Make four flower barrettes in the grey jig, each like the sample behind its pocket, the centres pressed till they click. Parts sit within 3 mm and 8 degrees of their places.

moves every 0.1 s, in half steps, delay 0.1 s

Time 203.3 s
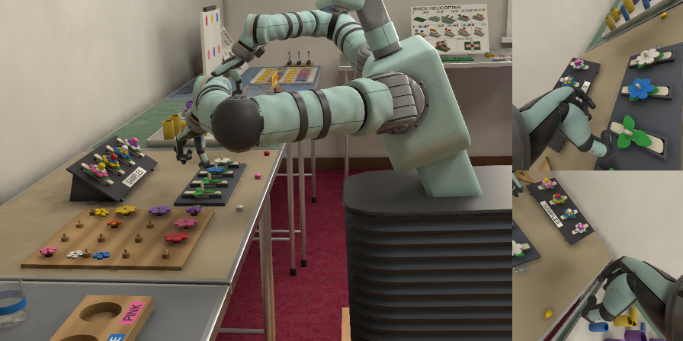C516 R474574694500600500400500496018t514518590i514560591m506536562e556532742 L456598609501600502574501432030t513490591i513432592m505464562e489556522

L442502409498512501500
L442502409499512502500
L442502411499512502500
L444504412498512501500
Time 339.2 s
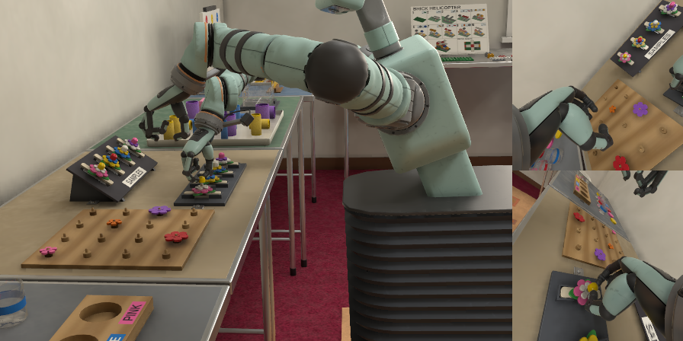C516 R463601592503600495432498427004t515526591i516548592m506538554e498550682 L453569550500600500599500485016t514480591i514441591m506464563e527532491

R503510503
R501508502
hold
hold
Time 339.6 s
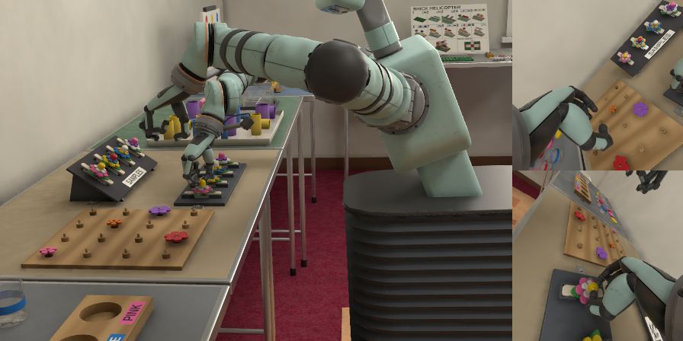C516 R463603592503600495432498427004t515526591i516548592m506538554e498552682 L453569550500600500599500485016t514480591i514441591m506464563e527532491

R502500501t500503499i500497499
Rt500501500i500499500
R504500501t500499500i500501500
Rt500499500
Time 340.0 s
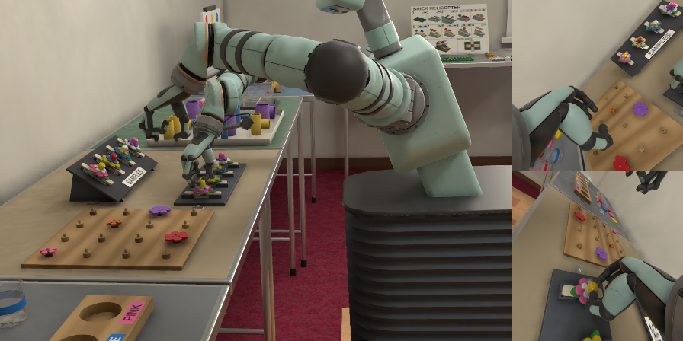C516 R463603592503600495432498427005t515526591i515549592m506538554e498551682 L453569550500600500599500485016t514480591i514441592m506464563e527532491

Rt500498500i500502500
R501500502t500497500i500502500
R501496502t500496500i500503500
R504492501t500504499i500496499m499499508
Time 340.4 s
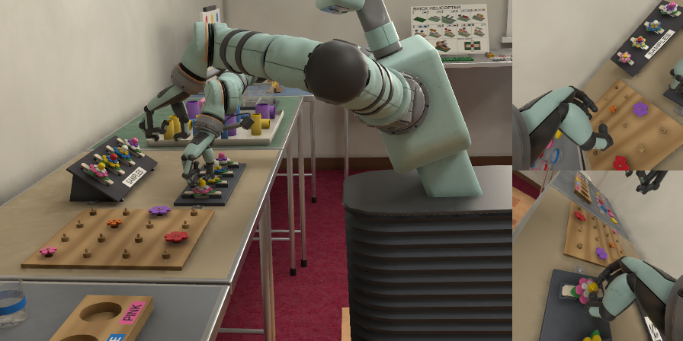C516 R463603592503600495432498427009t514523591i515551592m506538554e498551682 L453569550500600500599500485016t514480591i514441591m506464563e527532491

R507490498i500494500
R509488496
R507492498t500503500i500495500m500500502
R504496501t500502500i501495499
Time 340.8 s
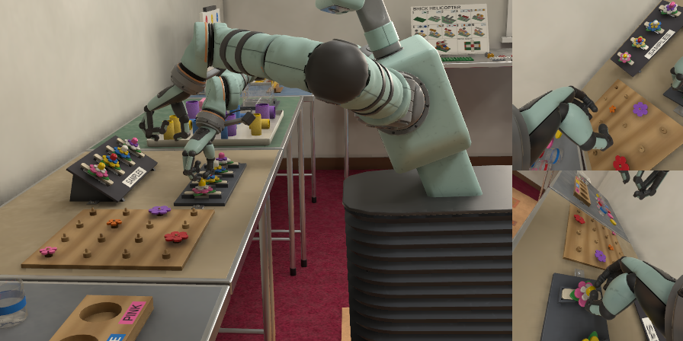C516 R464600591503600495432498427002t515527590i515547592m505536562e498550682 L453569550500600500599500485016t514480591i514441591m506464563e527532491

Rt500502500
R501502502t500504500
Rt500504500
R502506501t500505500
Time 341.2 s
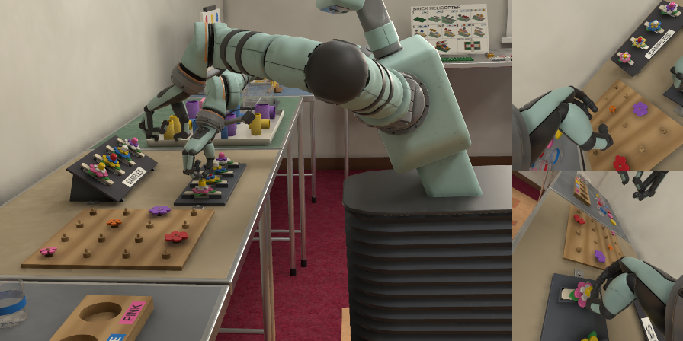C516 R463600591503600495432498427000t515530590i516542591m505536562e498549682 L453569550500600500599500485016t514480591i514441591m506464563e527532491

R504510501t500505500
R504512501t500505500
R501516502t501503498i501496498
R501522502t502510493i502488492m500500498
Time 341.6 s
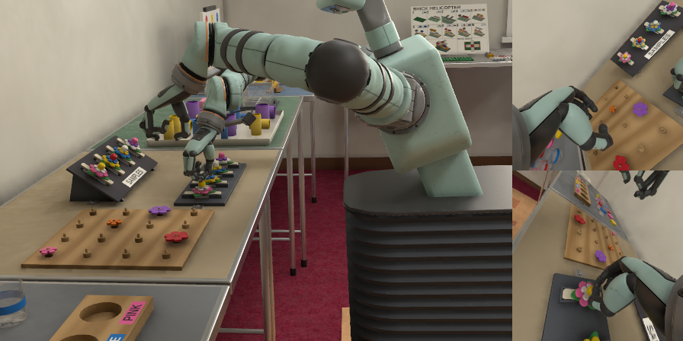C516 R464601591502600494432497427000t514534590i516543591m505536562e498550682 L453568550500600500599500485016t514480591i514441591m506464563e527532491

R501524502t503517488i503482486m500500497
R501522502t504519487i504482485
Rt504519488i504483487m500500497
hold
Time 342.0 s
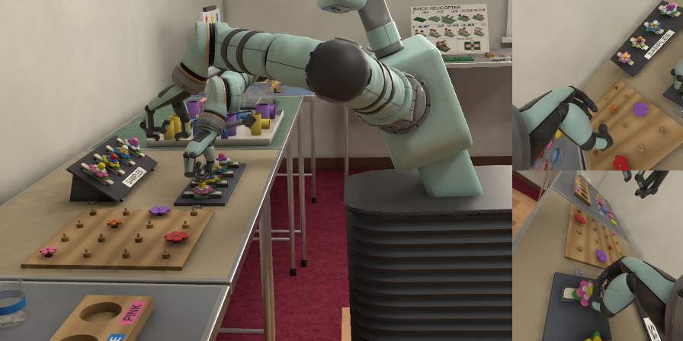C516 R464602591502600494432497427000t514534588i517542589m505537559e498551682 L454568550500600500599500485016t514480591i514441591m506464563e527532491

Rm500500497
hold
Rm500500497
R501514502
R501506502m500500498
R501502502m500501498
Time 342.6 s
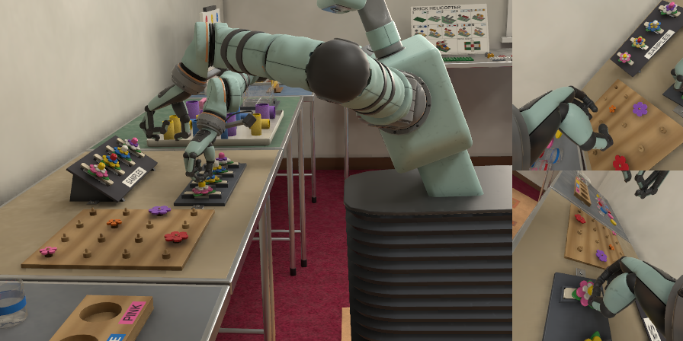C516 R464601591502600494432497427000t514534589i517542590m505537555e498551682 L453569550500600500599500485016t514480591i514441591m506464563e526532491

R501496502
R501488502i504483486
R503474503
R508446517t502512493i502491492m500500502
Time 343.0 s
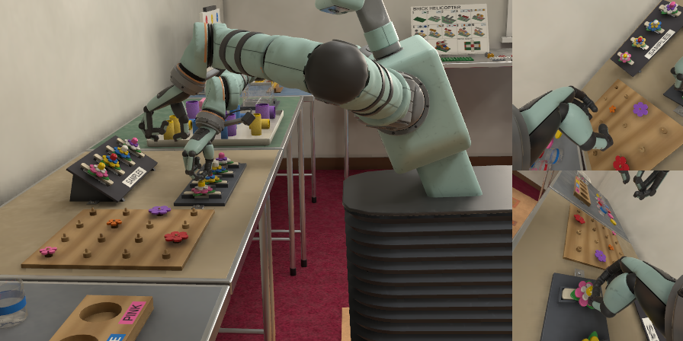C516 R463600591503600495432498427000t514534590i516541591m505538553e498550682 L453569550500600500599500485016t514480591i514441591m506464563e527532491

R512422532t501496499i499508499m500500504
R516422554t500484502i498519501m500498507e520446549
R519434574t499482502i497520501m500499507
R523446589i498514501
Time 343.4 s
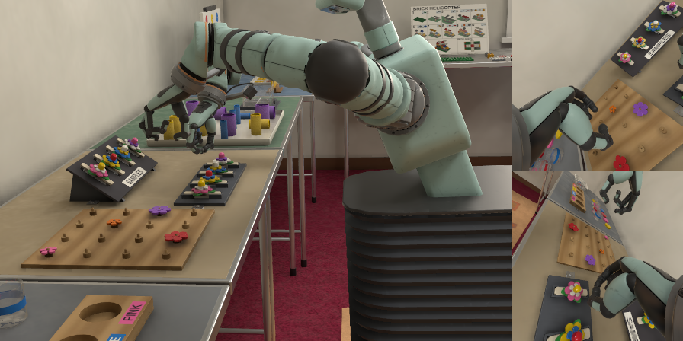C516 R465585598502600494432497427000t515530590i516549590m505537557e500540689 L453568550500600500599500485016t514480591i514441591m506464563e527532491

R525460596t500493500m500501503
R524474594
R521486583
R516494561
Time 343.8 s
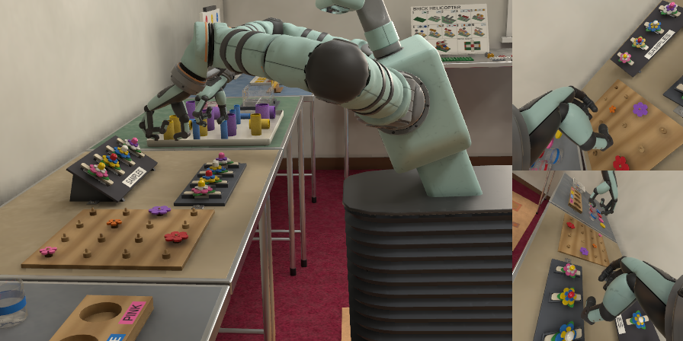C516 R470576618502600494432497427021t514516591i514563591m505537562e509535708 L453568550500600500599500485016t514480591i514441591m506464563e527532491

R512500541
R506502522
hold
hold
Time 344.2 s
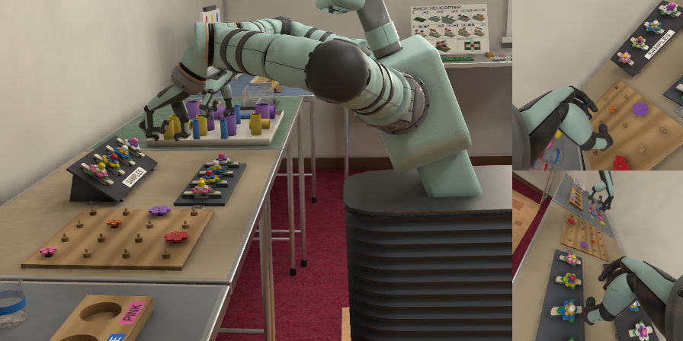C516 R472574627502600494432497427022t514516591i514563591m505537562e514535716 L453569550500600500599500485016t514480591i514441592m506464563e527532491

hold
hold
hold
hold
